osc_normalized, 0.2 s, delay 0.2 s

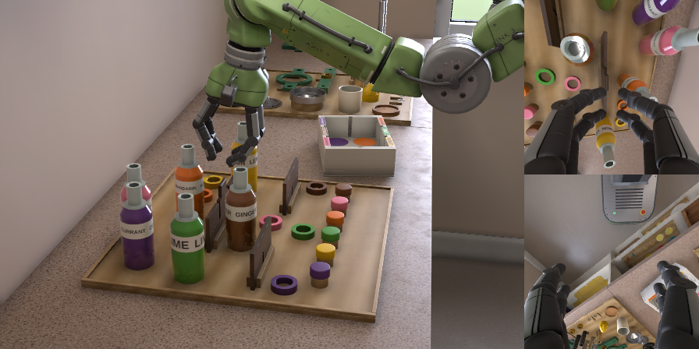R 356 -156 219, 0 0 -100, 0 100 0, 126, tips 18 -74 147, 18 74 147, -18 74 147, -18 -74 147. L 462 462 134, 16 12 -98, 78 59 20, 16, tips 18 16 146, 18 -16 146, -18 -16 146, -18 16 146. Base. Camera -437 1155 591, 70 -60 -40, -65 -76 0

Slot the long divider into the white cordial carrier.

[0.000, 0.000, 0.000, 0.000, 0.000, 0.000, -1.00, 0.000, 0.000, 0.000, 0.000, 0.000, 0.000, 0.000, 0.000, 0.000, 0.000, 0.000, 0.000, -0.006, -0.002, -0.124, -0.002, -0.010, -0.014, 0.75, 0.000, 0.000, 0.000, 0.000, 0.000, 0.000, 0.000, 0.000, 0.000, 0.000, 0.000, 0.000, 0.000, 0.000, 0.000]
